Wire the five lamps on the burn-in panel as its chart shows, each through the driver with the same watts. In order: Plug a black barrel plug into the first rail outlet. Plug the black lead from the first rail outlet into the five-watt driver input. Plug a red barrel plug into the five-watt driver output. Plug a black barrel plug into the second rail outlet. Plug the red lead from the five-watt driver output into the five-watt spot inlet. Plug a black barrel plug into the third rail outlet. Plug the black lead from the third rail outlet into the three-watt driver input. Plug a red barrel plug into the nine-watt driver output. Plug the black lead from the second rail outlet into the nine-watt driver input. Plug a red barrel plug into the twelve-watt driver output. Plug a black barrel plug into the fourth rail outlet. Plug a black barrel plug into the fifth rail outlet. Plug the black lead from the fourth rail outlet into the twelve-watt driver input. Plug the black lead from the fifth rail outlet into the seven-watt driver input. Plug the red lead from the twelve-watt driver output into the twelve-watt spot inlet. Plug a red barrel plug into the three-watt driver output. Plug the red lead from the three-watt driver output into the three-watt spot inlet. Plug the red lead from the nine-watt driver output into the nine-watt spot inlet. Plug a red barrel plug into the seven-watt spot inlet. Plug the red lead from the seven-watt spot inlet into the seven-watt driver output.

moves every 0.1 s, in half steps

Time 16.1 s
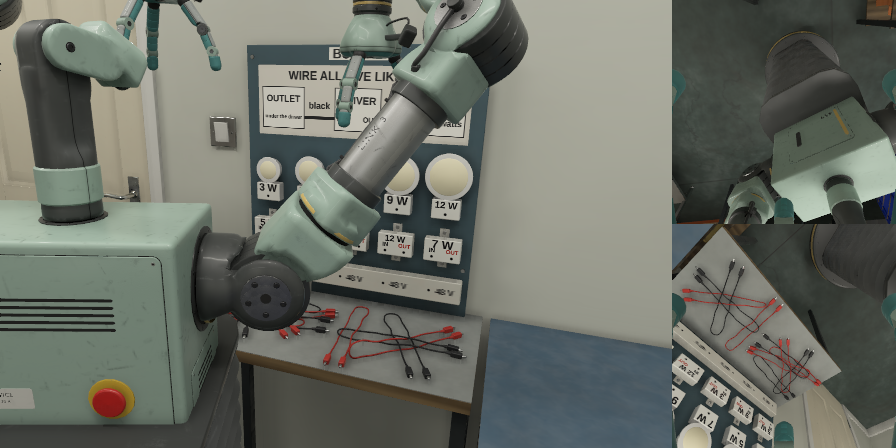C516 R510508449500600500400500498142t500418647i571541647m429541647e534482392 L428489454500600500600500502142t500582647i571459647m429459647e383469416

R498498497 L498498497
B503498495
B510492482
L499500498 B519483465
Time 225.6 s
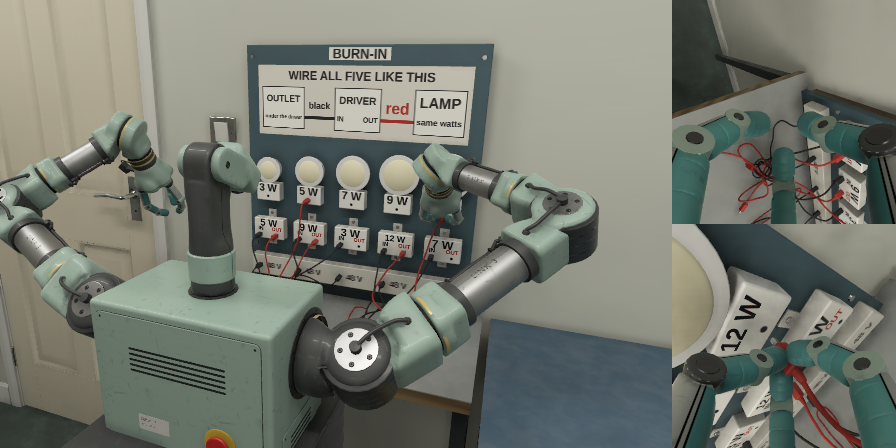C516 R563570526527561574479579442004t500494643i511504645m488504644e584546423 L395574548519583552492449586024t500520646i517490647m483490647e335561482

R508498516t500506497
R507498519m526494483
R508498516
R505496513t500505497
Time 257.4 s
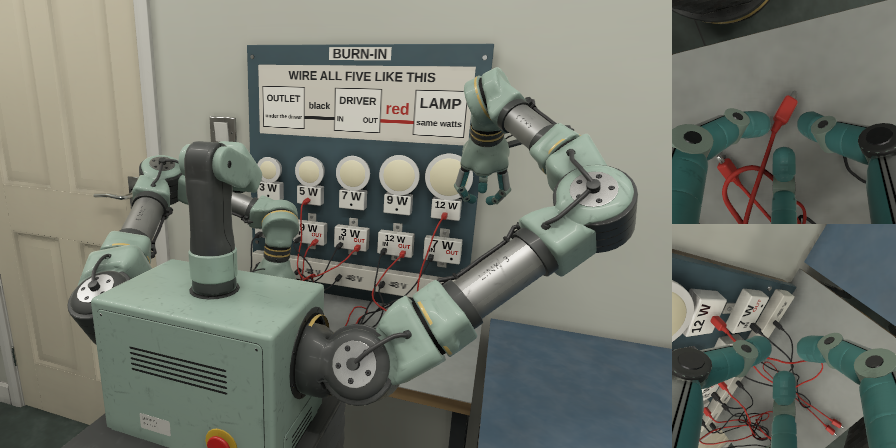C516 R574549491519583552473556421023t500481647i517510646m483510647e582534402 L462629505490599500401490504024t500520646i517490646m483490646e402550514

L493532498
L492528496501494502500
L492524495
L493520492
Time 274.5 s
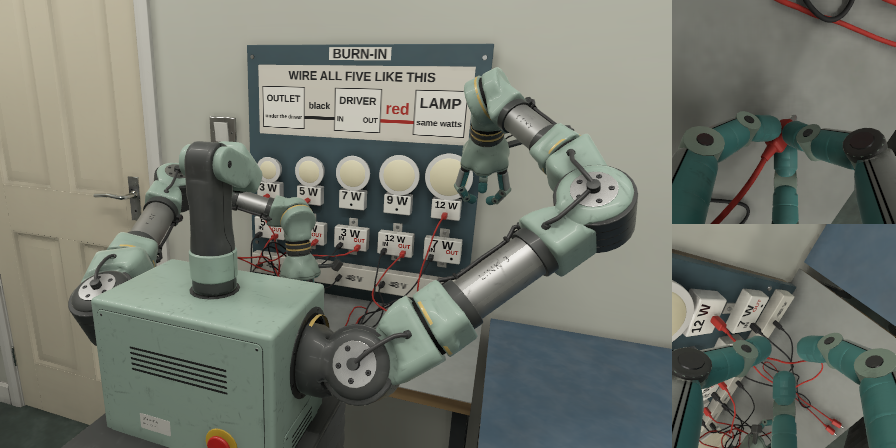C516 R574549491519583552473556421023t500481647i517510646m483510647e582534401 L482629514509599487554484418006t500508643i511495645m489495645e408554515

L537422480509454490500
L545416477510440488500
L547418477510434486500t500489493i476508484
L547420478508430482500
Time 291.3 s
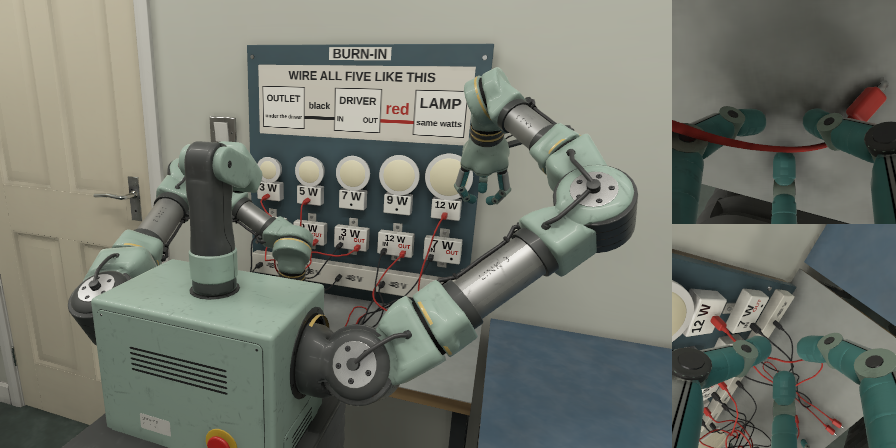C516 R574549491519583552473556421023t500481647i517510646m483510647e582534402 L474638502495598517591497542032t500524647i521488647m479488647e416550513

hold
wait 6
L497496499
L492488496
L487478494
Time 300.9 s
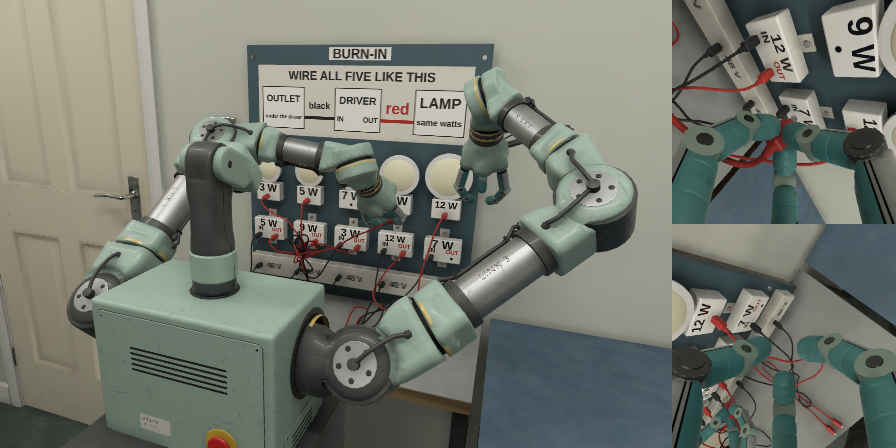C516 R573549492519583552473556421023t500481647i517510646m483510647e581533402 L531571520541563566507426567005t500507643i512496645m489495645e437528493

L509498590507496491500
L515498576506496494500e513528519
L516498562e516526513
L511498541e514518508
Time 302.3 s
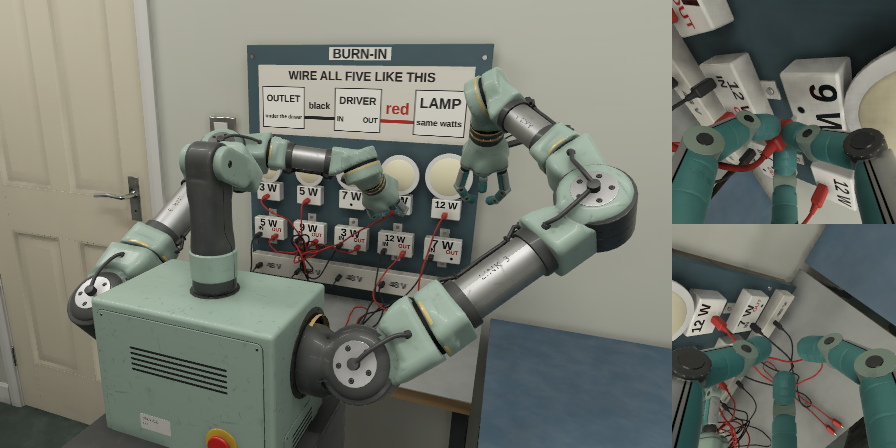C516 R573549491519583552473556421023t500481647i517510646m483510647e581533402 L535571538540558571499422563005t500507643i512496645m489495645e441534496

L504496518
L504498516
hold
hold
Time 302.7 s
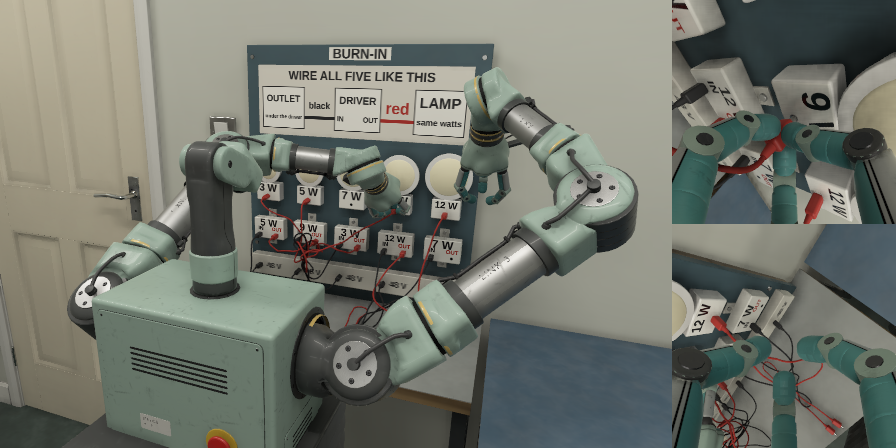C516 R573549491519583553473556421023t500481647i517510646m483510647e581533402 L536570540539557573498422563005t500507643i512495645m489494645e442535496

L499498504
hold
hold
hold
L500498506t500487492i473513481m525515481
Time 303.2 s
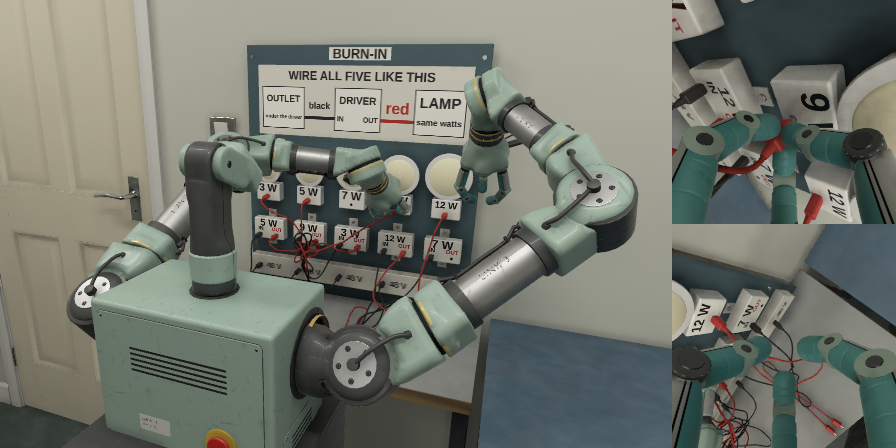C516 R573549491519583553473556421023t500481647i517510646m483510647e581533402 L536570541539557573498422562005t500506643i512495645m489494645e442535496

L502498510t500486491i473513480
L503498514m526515480
L502498518i473513480
L502500518
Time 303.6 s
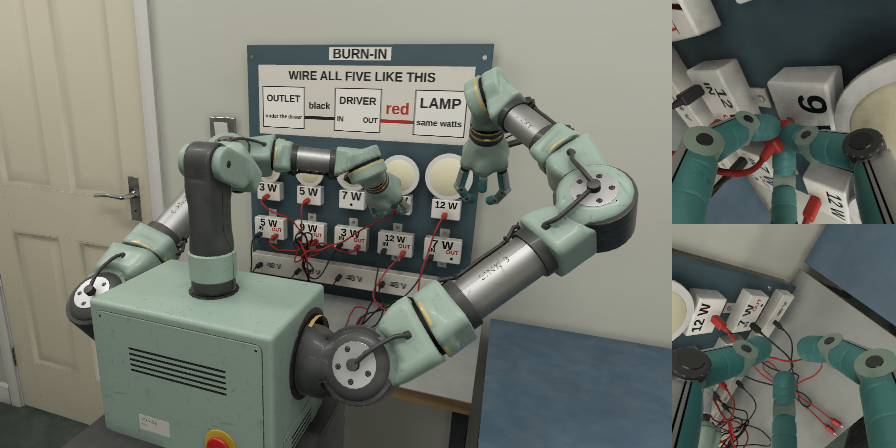C516 R573549491519583553473556421023t500481647i517510646m483510647e581533402 L536570541539557572498422563004t500505642i512495645m489494645e443535496

L503500520
Lt500488493
hold
hold
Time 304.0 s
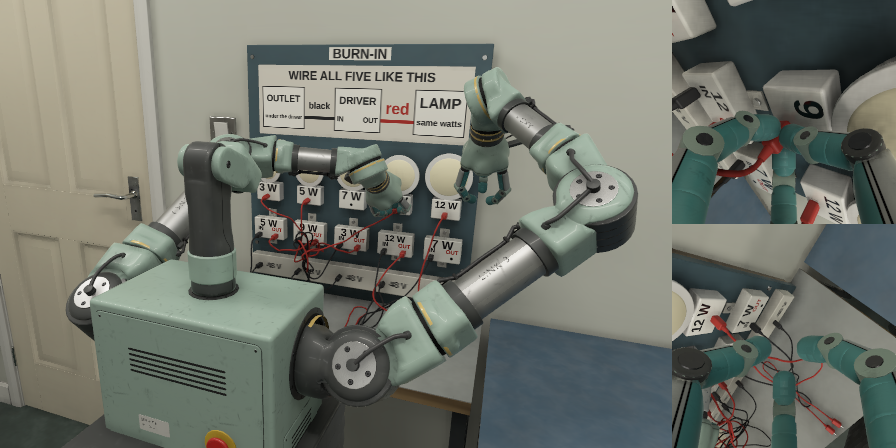C516 R573549491519583553473556421023t500481647i517510646m483510647e581533402 L537570543539557572498422563004t500505642i512495645m489494645e443536496

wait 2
L499498504t500494497i485507492m514509492
L497496499t500500499i499500500m501500500
L497496497t500502500i501499500m499499500
L495496493t500503500i502499500m498499500
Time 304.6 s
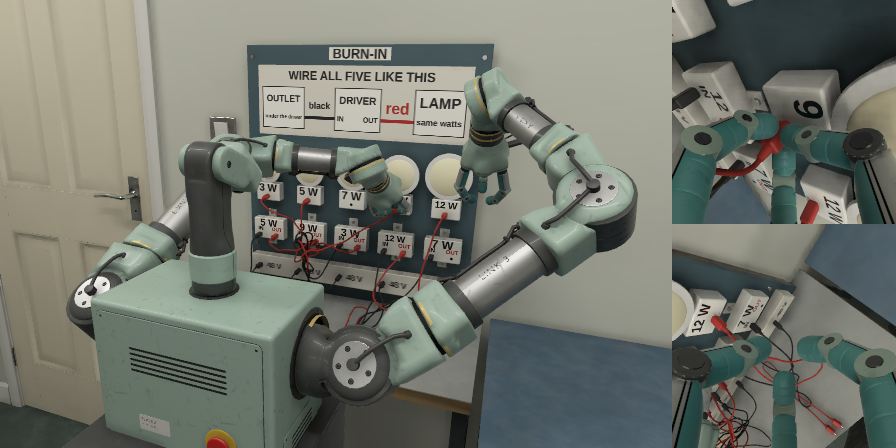C516 R574549492519583552473556421023t500481647i517510646m483510647e581533402 L537570543539557573498422562007t500506641i514494646m488493646e443536496

L487486477499502503500t500504500i502499499m497499499
L477474460499504504500
L469460443500508511500i501499500
L463454433498514518500
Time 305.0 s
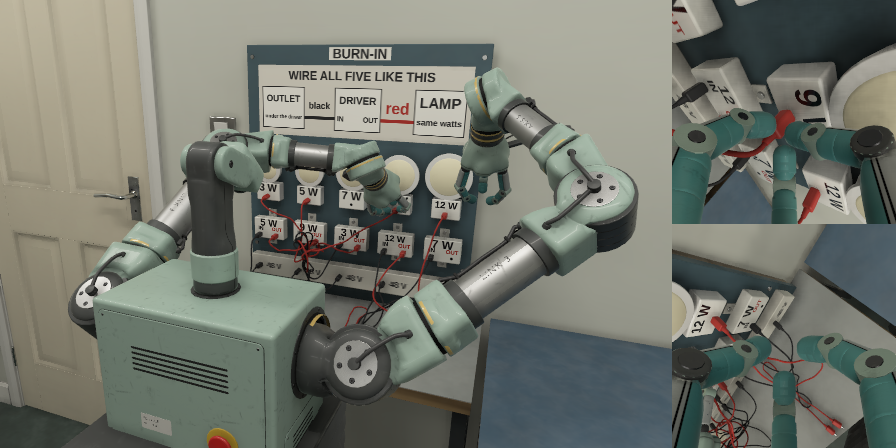C516 R574549491519583552473556421023t500481647i517510646m483510647e582533402 L535568538539558572501422563013t500510641i516494645m485492645e441532495

L457454424497526533500t500505503i501498501m499499501
L452458415494538547500t500507504i501498501m498499501
L447470413493548558500t500508504i501498501m498498501
L447482413492556560500i501498501
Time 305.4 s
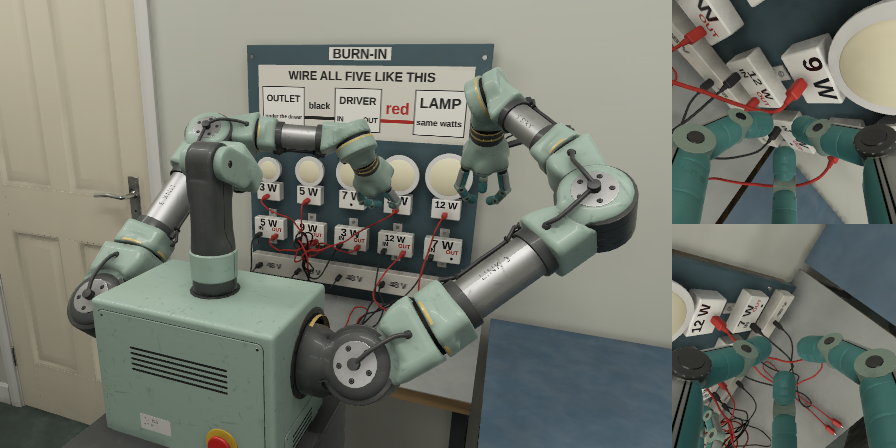C516 R574549491519583552473556421023t500481647i517510646m483510647e582533402 L528562526537567564528426562019t500516645i517492646m484491646e435524490

L449500419492562560500t500503501m499499501
L450514427489564557500
L453528436488568555500
L458538443488570553500t500501500
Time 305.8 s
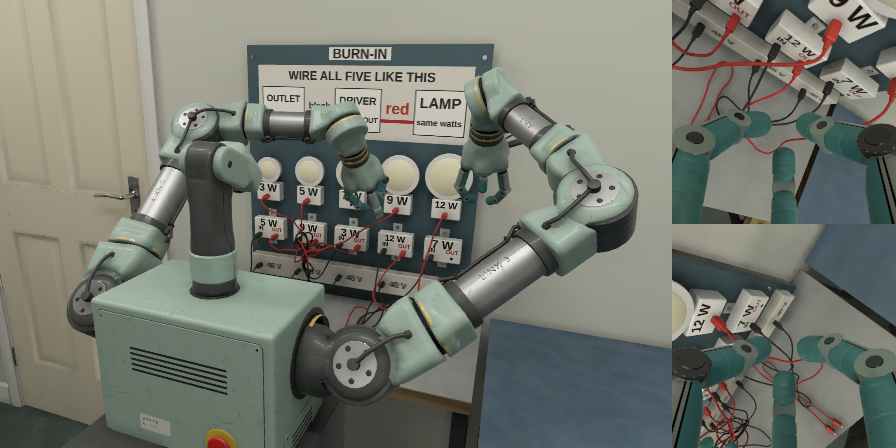C516 R574549491519583553473556421023t500481647i517510646m483510647e581533402 L521563515533580551563442551023t500519646i517490647m483490647e431521488

L461544450488572549500
L465550455487574545500
L467554461485576542500
L468558465484578538500
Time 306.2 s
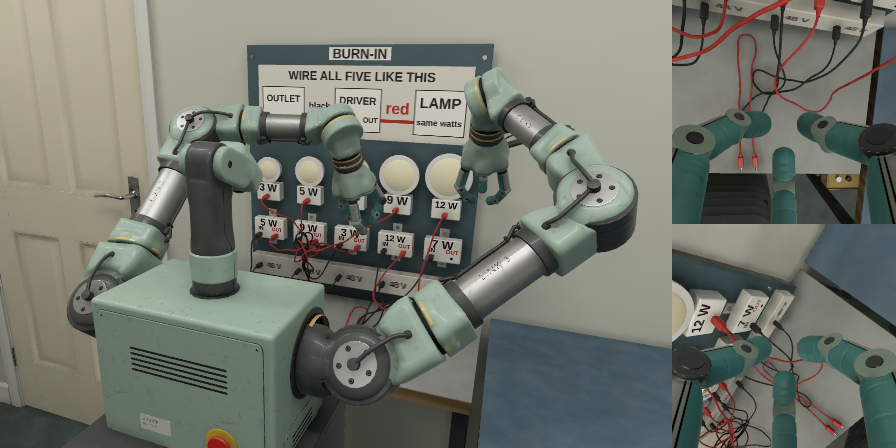C516 R574549491519583552473556421023t500481647i517510646m483510647e581533402 L514572506525592531593468518023t500520646i517490647m483490647e429523491

L469560469481578535500
L471560472479580531500
L471560472477580525500
L473560474478582521500
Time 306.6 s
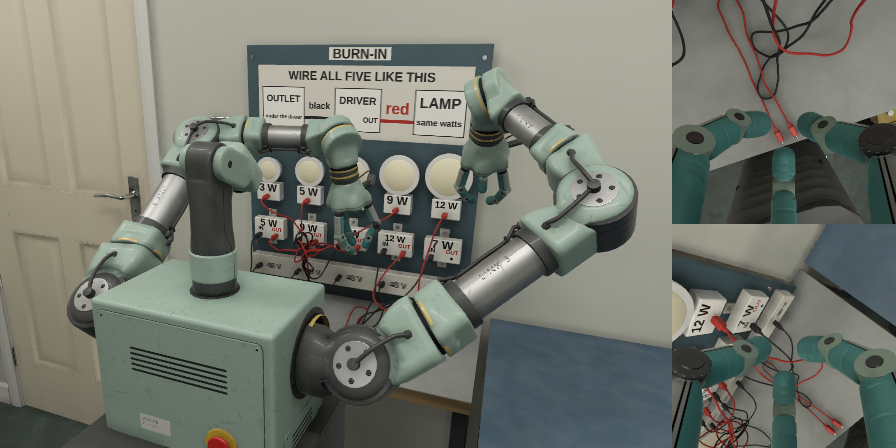C516 R574549491519583552473556421023t500481647i517510646m483510647e582533402 L510582501518598512597485479023t500520646i517490647m483490647e429528497

L473562472476582517500
L473564472476582515500
L471566472472582512500
L471566472471582508500
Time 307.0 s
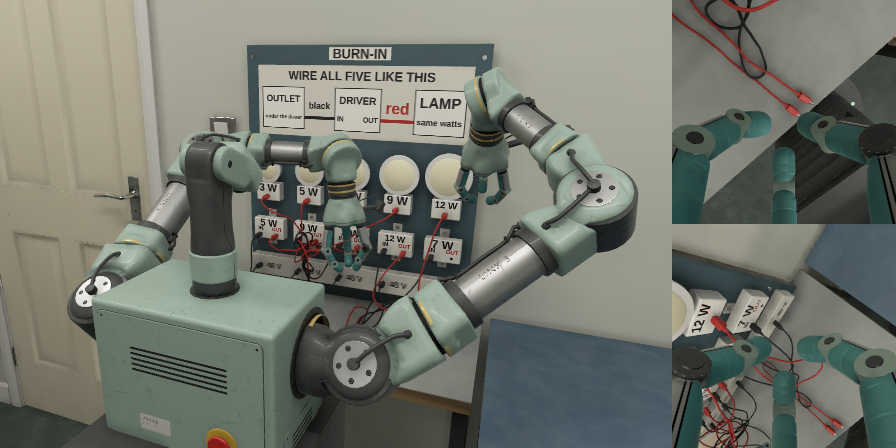C516 R574549491519583552473556421023t500481647i517510646m483510647e582533402 L506591496511599495583488445023t500520646i517490647m483490647e430536503

L471568474469582503500
L471570474468582499500
L472576476466582495500
L472580476463580492500
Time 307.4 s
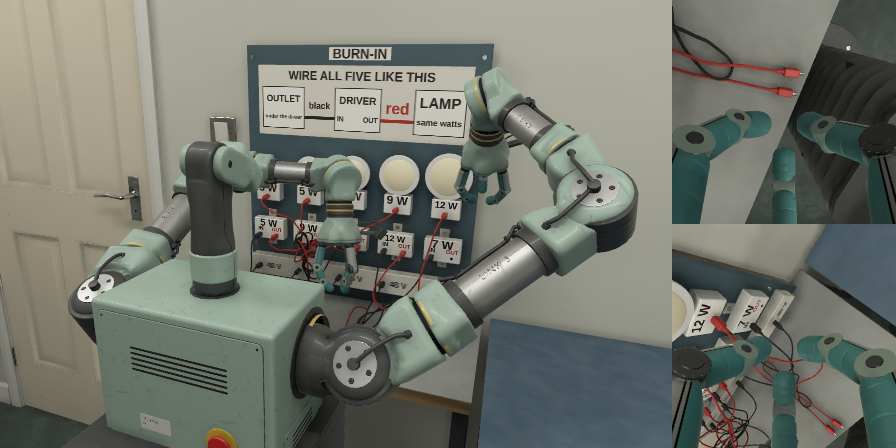C516 R574549491519583552473556421023t500481647i517510646m483510647e582533402 L501603491500596473547476415023t500520646i517490647m483490647e430547509

L475586479462578488500
L478592487460576485500
L484596497462570482500
L490596508463562481500
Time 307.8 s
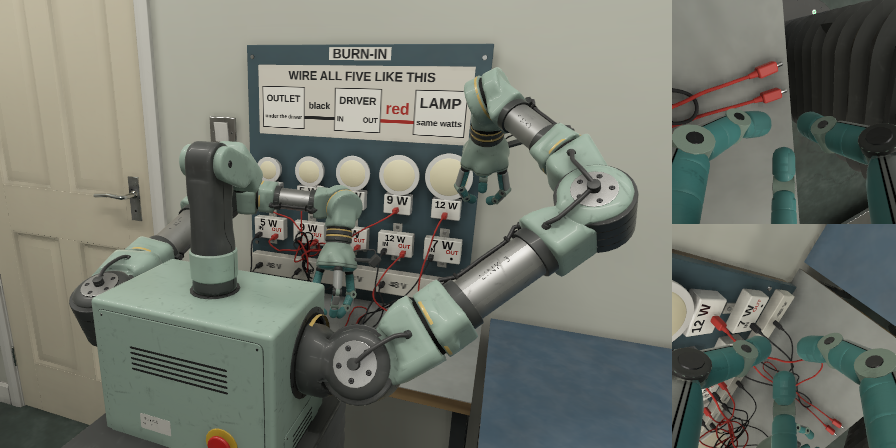C516 R574549491519583553473556421023t500481647i517510646m483510647e582533402 L498615489493590457512458410023t500520646i517490647m483490647e432561514

L499588520470550483500
L505572526478538487500
L506546523486524490500
hold
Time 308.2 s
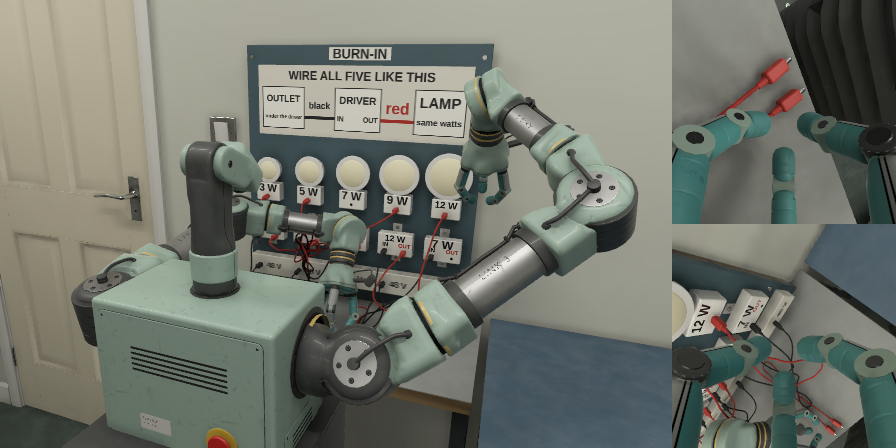C516 R574549491519583552473556421023t500481647i517510646m483510647e582533402 L498630492486582445483443419023t500520646i517490647m483490647e437572515

hold
hold
hold
hold
L492508479492500503500
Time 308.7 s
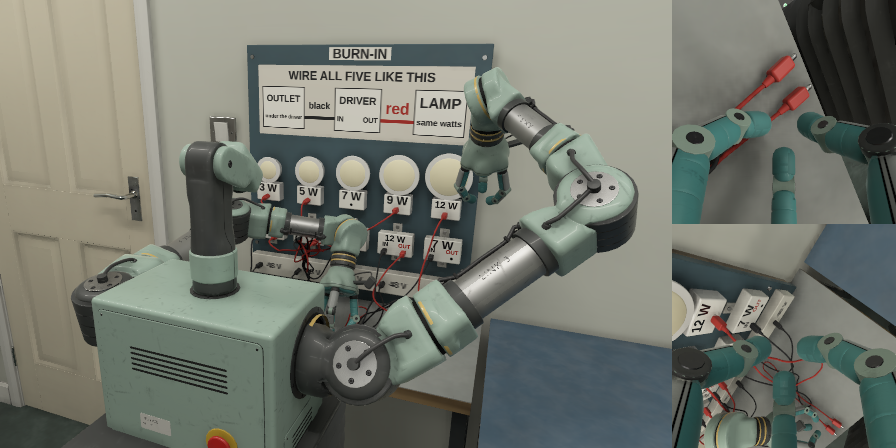C516 R574549491519583553473556421023t500481647i517510646m483510647e582533401 L499631493486582444481442421023t500520646i517490647m483490647e437573515

L488518460484500504500
L485526448479500506500
L487528452478500504500
L488528462
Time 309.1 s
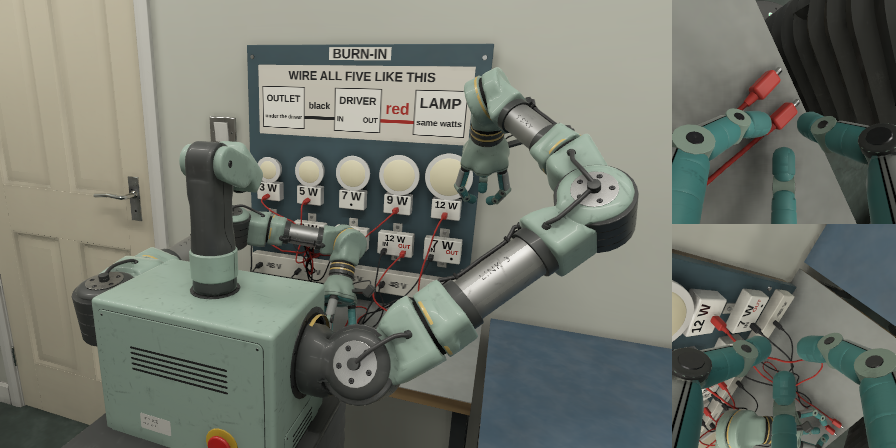C516 R574549491519583552473556421023t500481647i517510646m483510647e582533402 L497634487484577438482436425023t500520646i517490647m483490647e437578516

L492526473492500501500
L494518483
Lt500497501i496502500m504502500
L496504495t500496501i495502500m505503500
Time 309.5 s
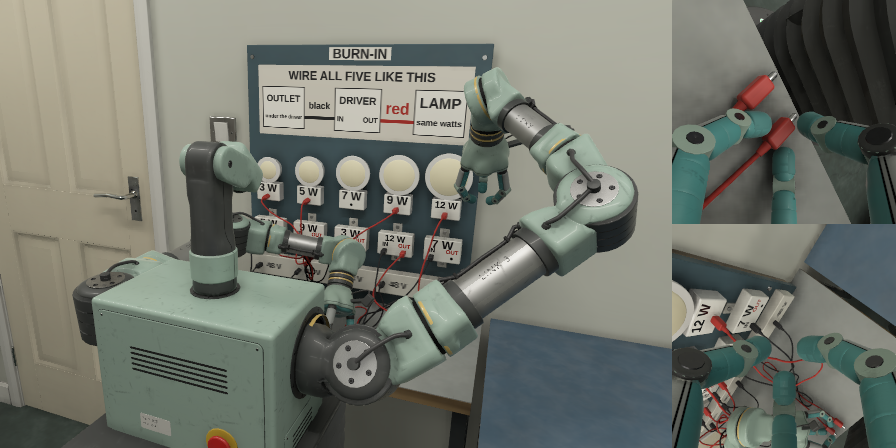C516 R574549491519583552473556421023t500481647i517510646m483510647e582533402 L496638483484574434482432429022t500519646i516491647m484491647e436582516

L497504497t500495500i495503500
L497504499t500498499i498501499m501501499
Lt500495497i493504496m507504496
L497502499t500489494i485508491m515508491
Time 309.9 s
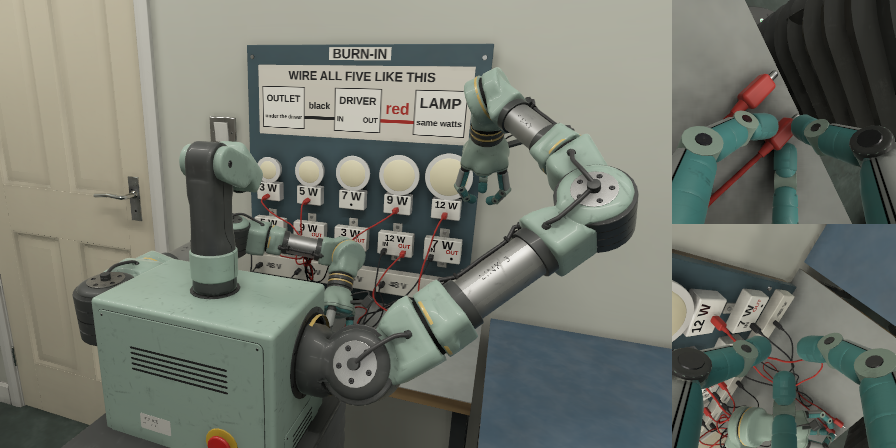C516 R574549491519583552473556421023t500481647i517510646m483510647e582533402 L496638483484574434482432429014t500515646i513494646m486494646e436582516

Lt500483491i477512485m523512485
Lt500486492i477511484m523511484
L497498499500500500500t500489494m523509485
Li477508485
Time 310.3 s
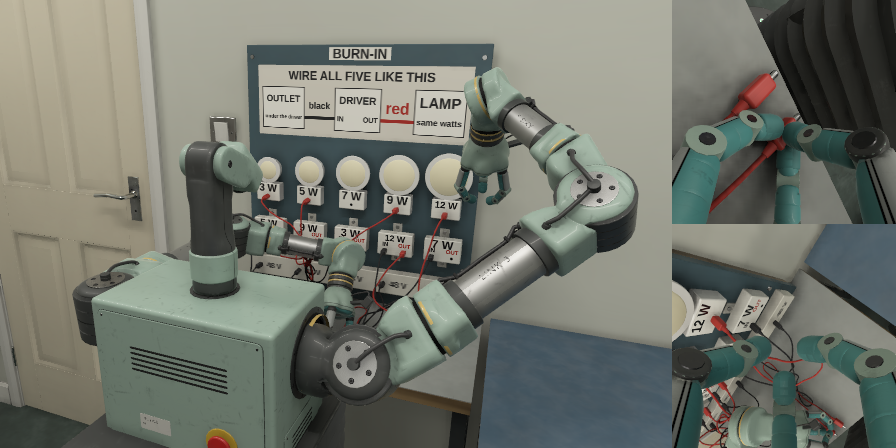C516 R574549491519583553473556421023t500481647i517510646m483510647e582533402 L496639483484573434482432429005t500507643i511498645m488497645e436582516

hold
hold
L490488502503498501500i476508484m524508484
L482474504505496502500
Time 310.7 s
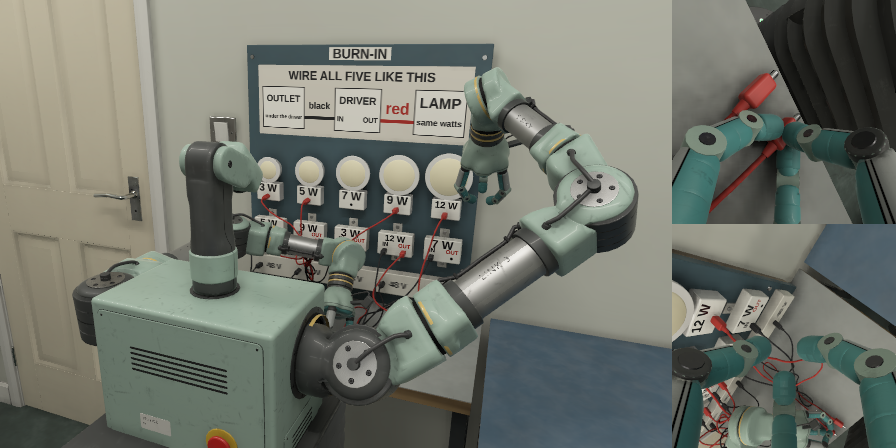C516 R574549491519583552473556421023t500481647i517510646m483510647e582533402 L496638483484573434483432429004t500507642i511497645m488497645e436582516

L475464507506494504500
L471456508508492505500t500492495
L469444514514484510500
L468432518523472515500m524508484
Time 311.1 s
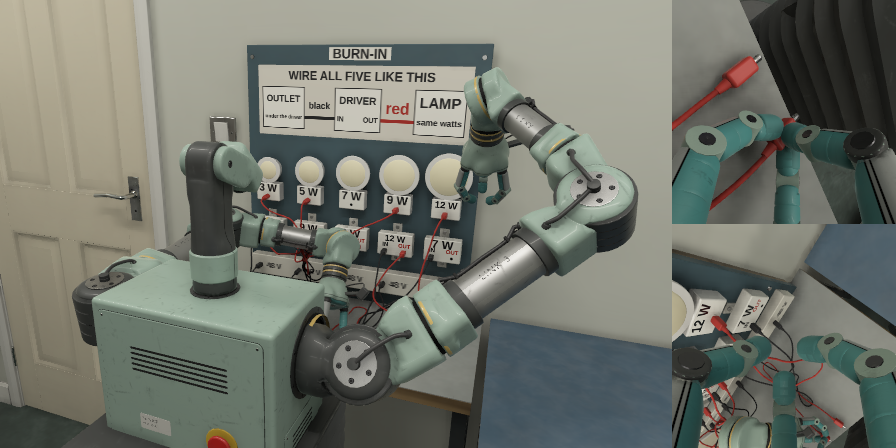C516 R574549491519583552473556421023t500481647i517510646m483510647e582533402 L492633485484576437488435425004t500507642i511497645m488497645e432577517

L473418525533458522500i475508484
L479412529541448525500i475507484m525507484
L484410531546440526500
L490414531545434524500e472400476
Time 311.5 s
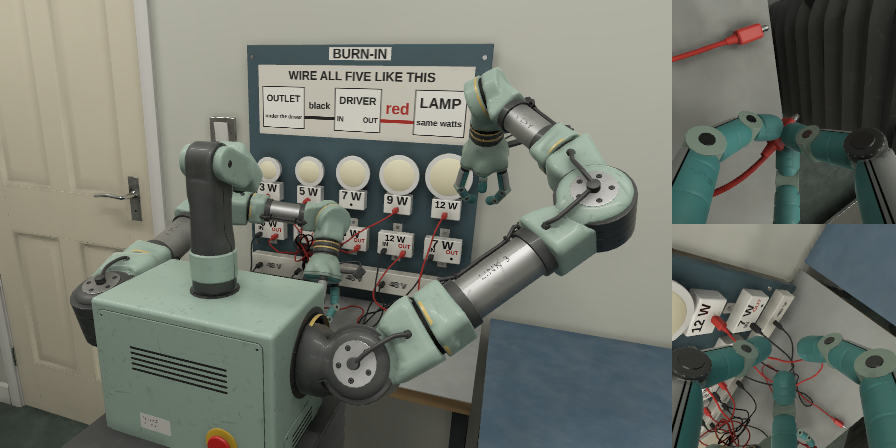C516 R573549491519583552473556421023t500481647i517510646m483510647e582533402 L489620489488586449516451414004t500506642i511497645m488497645e425564516

L495420532544430520500
L498424530542430517500t500493496i475507483
L500428530543428512500
L502432529541426508500
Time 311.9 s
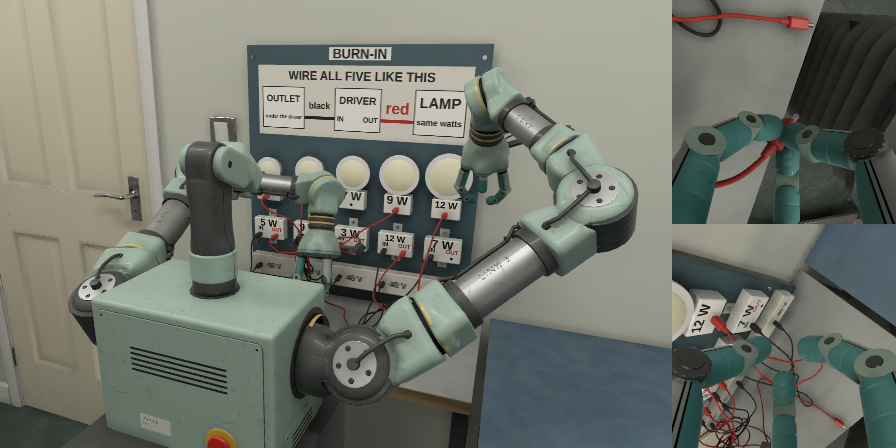C516 R574549491519583552473556421023t500481647i517510646m483510647e582533402 L489610494494594465548472417004t500506642i511497645m488497645e421549512

L502434529540426505500i474507483
L504436528539424501500m526507483
L504436528537424497500
L506438528536424493500
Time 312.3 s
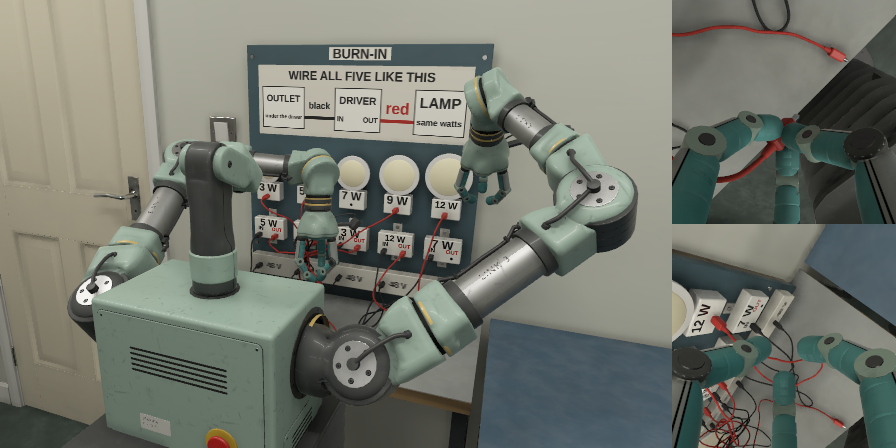C516 R574549491519583552473556421023t500481647i517510646m483510647e582533402 L490599501502599489581492443004t500506642i511497645m489496645e418539507

L507440530535424490500
L507440530533424486500t500494497
L507442531532422482500
L505442532532424478500i473507482
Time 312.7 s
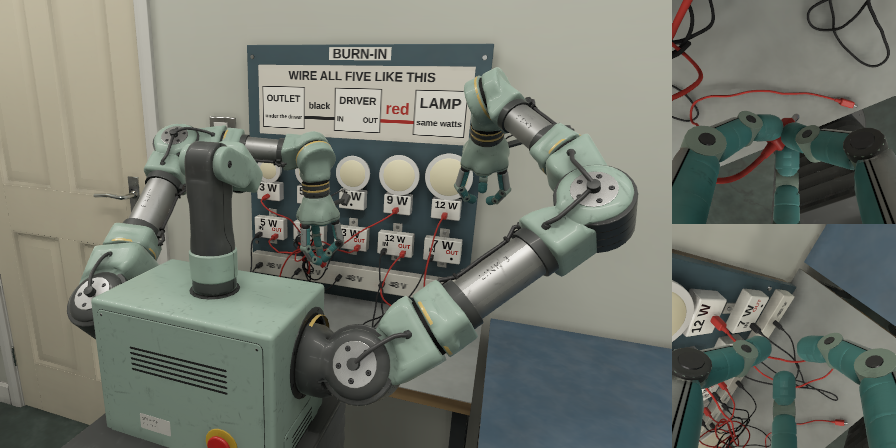C516 R574549491519583552473556421023t500481647i517510646m483510647e582533402 L492590506509599510598493479004t500506642i511497645m489496645e416531502

L507444536531424474500m527507483
L509446537530426470500
L511448541528428466500i473506482m526506483
L513450542527430463500t500495497m527507482
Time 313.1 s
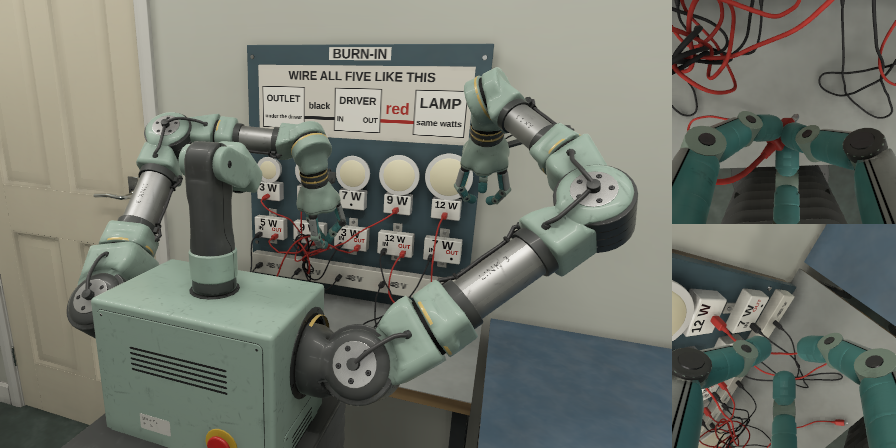C516 R574549491519583552473556421023t500481647i517510646m483510647e582533402 L494581513515594531596479517004t500506642i511497645m488496645e414525497

L515454548525430459500m527506482
L518458555524432455500i474506483m527506483
L521464563523434451500
L523470568523436447500m526506483
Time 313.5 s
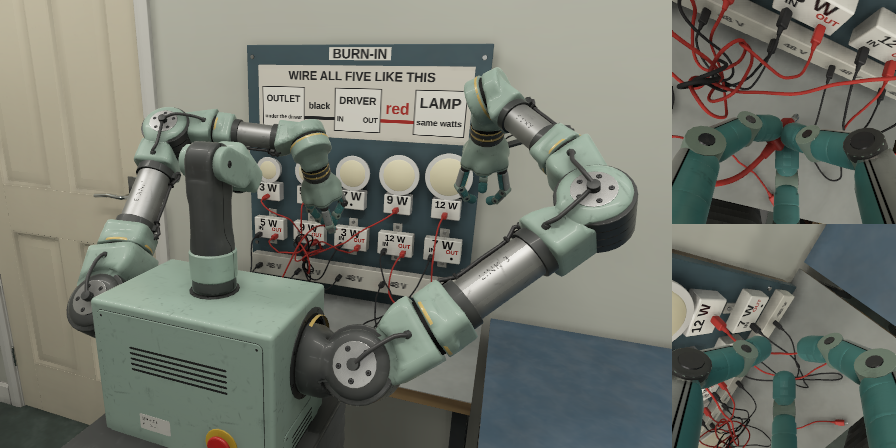C516 R574549491519583552473556421023t500481647i517510646m483510647e582533402 L496575520520586547580457543004t500506642i511496645m488496645e414523495

L525476576523440445500t500496498
L528482581522444443500m527506482
L528486583518452449500i473506482
L525490580514462457500
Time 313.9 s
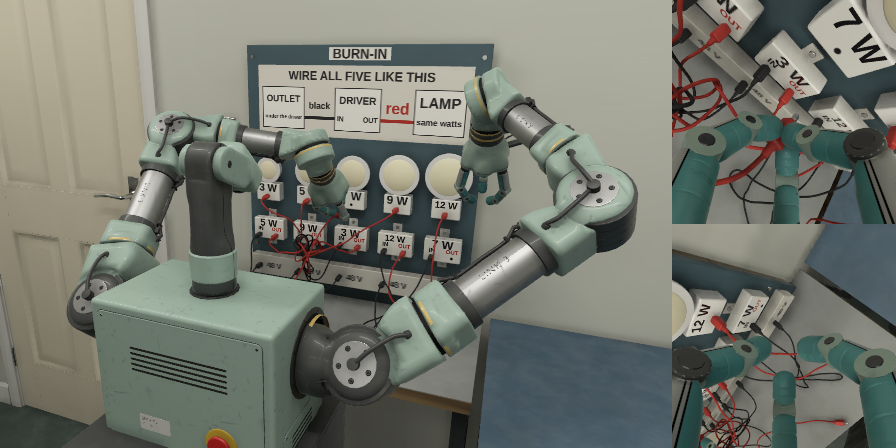C516 R574549491519583552473556421023t500481647i517510646m483510647e582533402 L502571535526571566542430558004t500506642i511496645m489496645e416526497

L522494573511472466500m527506483
L519496563508482476500
L513498542
Lt500497499
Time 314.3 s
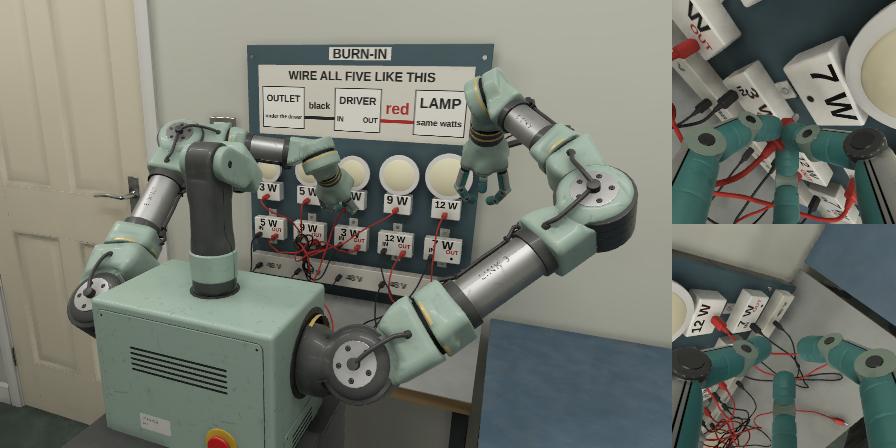C516 R574549491519583552473556421023t500481647i517510646m483510647e582533402 L505571546527563572523423559004t500506642i511496645m488496645e419530500

L500498506501498497500
Li473505482
Lm527505482
hold
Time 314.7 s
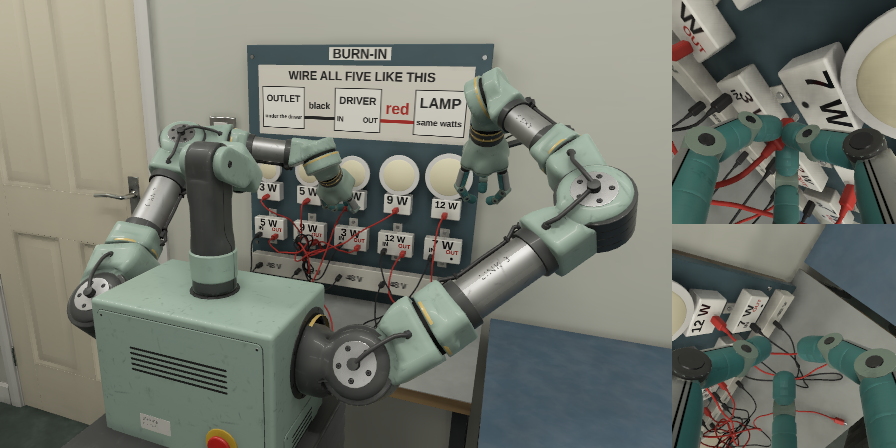C516 R574549491519583553473556421023t500481647i517510646m483510647e582533402 L506571547527563573522422559004t500507643i511496645m488496645e419530501

hold
hold
hold
Lt500498499
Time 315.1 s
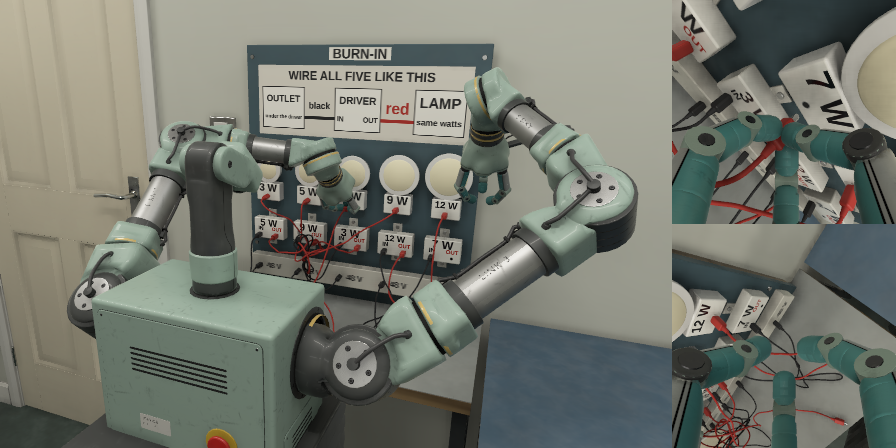C516 R574549491519583552473556421023t500481647i517510646m483510647e582533402 L506571547527563573522422559004t500506643i511496645m489496645e419530501

hold
L498496501
L501494508496498501500
L505494513494498502500
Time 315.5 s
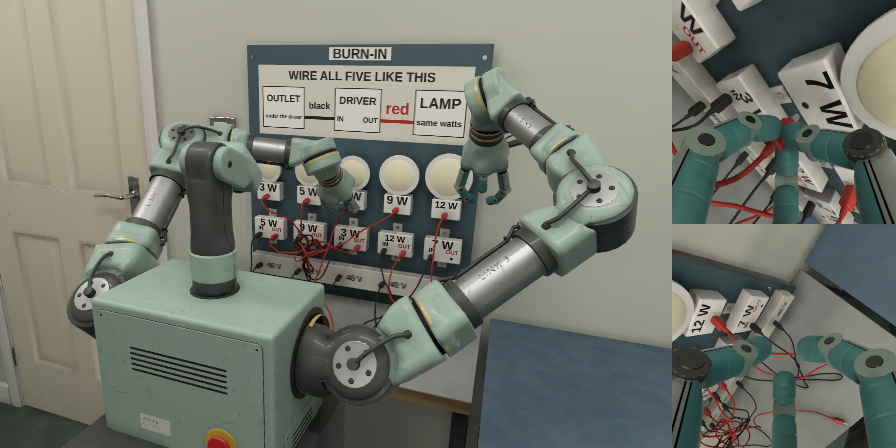C516 R574549491519583552473556421023t500481647i517510646m483510647e582533402 L506570547527563573522422559004t500507643i511496645m489496645e420530501

L506494517
L504496518m528505482
L504496518t500499499
L503496514i472505482
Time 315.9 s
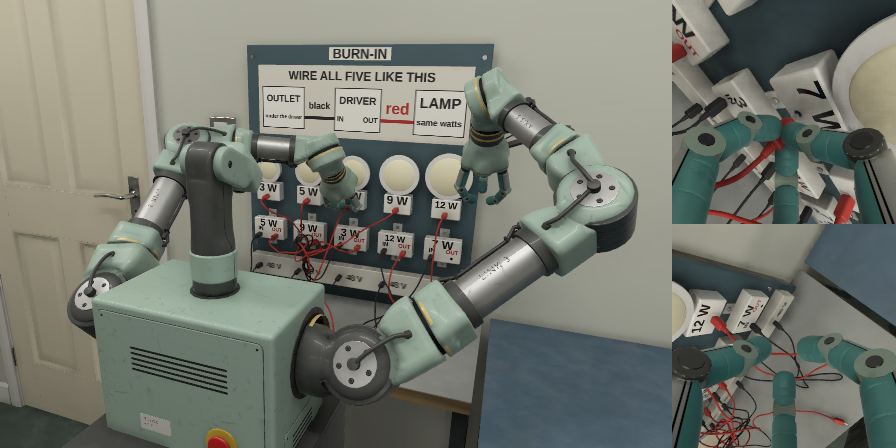C516 R574549491519583552473556421023t500481647i517510646m483510647e582533402 L507570550526565571522424561004t500507643i511496645m489496645e422531501

L501496508
Lt500499500
hold
hold
L500498506t500498499i470507479m531507478
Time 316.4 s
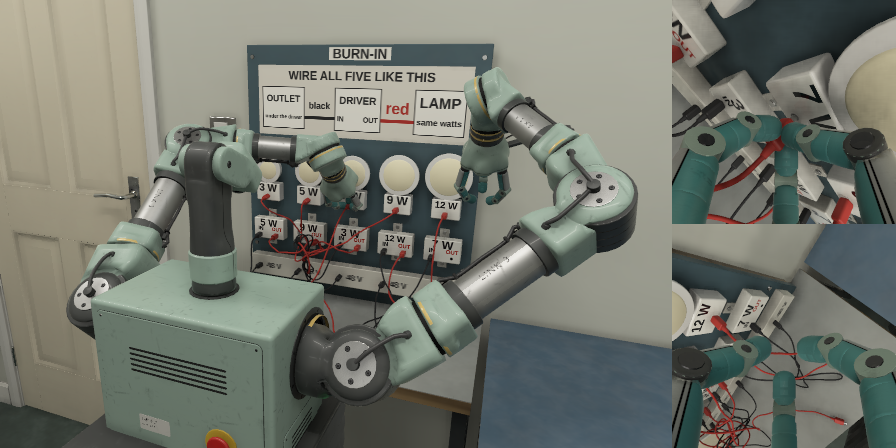C516 R574549491519583553473556421023t500481647i517510646m483510647e582533402 L508570551526565571522424561004t500506642i511496645m489496645e422532501

L502498510t500497499i469507478m532508477
L503498514m531507478
L502500518
L503500520
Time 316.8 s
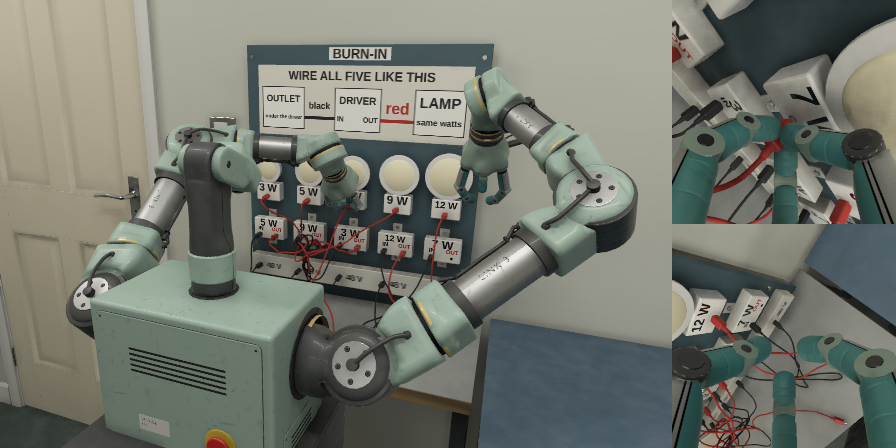C516 R573549491519583553473556421023t500481647i517510646m483510647e582533402 L508570551526565571522424561004t500505642i511495645m489495645e423532501

L503500520
Lt500499500
hold
hold
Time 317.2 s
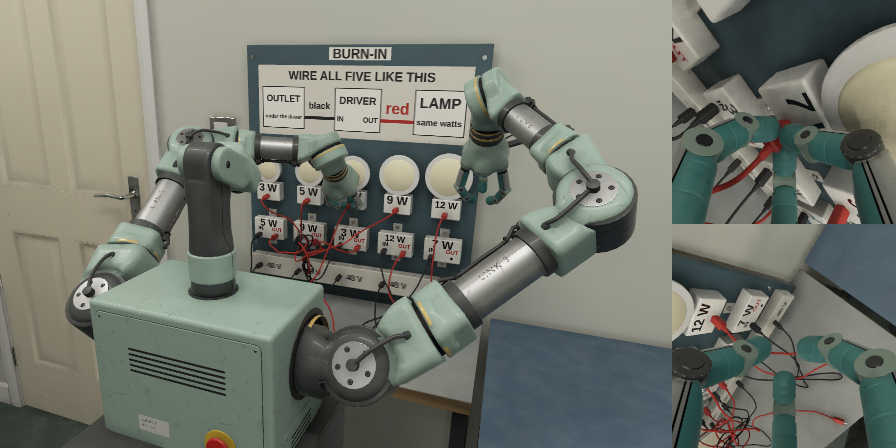C516 R573549491519583553473556421023t500481647i517510646m483510647e582534402 L508570553526565571522424562004t500505642i511494645m489494645e423533502

hold
R476518498500502500500 L499500504i477510485m522510485
R454538497499506503500 L497498499500500500500t500500499i491502496m509502496
R431560497495516510500 L497498497t500501500i500499500m500499500
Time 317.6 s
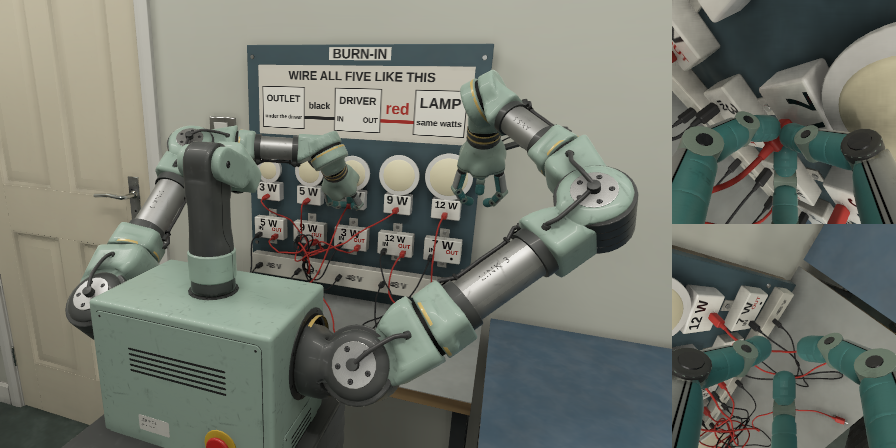C516 R571551491519583552472556422023t500481647i517510646m483510647e582534402 L508570553526565571522424561004t500505642i512495645m489495645e423533502

R420572495492530518500 L495496493t500502500i501498500m499498500
R411576494487546524500 L492488484t500503501i502498500m498498500
R411578494483560530500 L486478469t500504501i502498500m497498500
R411574494481568530500 L478462451t500503500
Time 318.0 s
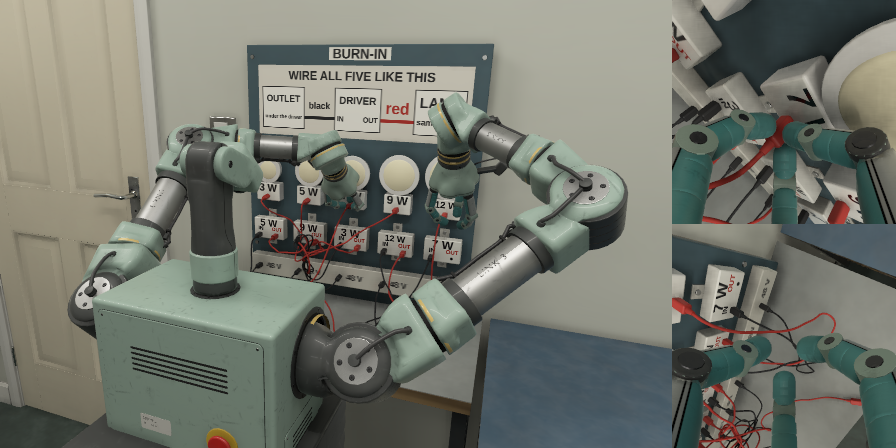C516 R560562491519587545455549425023t500481647i517510646m483510647e581534408 L508570552525566571522425562010t500508643i515493646m486493645e422531501

R415572495481574530500 L470450436498500501500m500499500
R420568495480578526500 L459438421496500501500t500505501m500499500
R422566496479580525500 L445430414494498502500t500507503i501499501m499499501
R427564497480582520500 L424426413492500503500t500507503m498499501
